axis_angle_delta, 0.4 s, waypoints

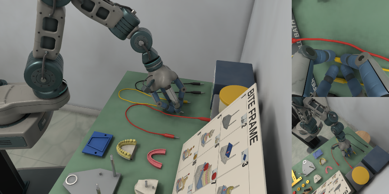R 646 -5 26, 42 -22 -88, -22 92 -33, 21, tips 0 -26 158, 13 0 160, 0 14 160, -18 0 157. Base. Camera 533 -683 607, 1 78 -62, 100 -3 -2

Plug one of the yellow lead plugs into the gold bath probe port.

position: 0.1 -0.1 0.2; gripper: 0.4; thumb: 0.0 0.0 0.0; index: 0.0 0.0 -0.2; middle: 0.0 -0.3 -0.3; ring: 0.0 0.0 0.0
base: 0.0 0.0 0.0
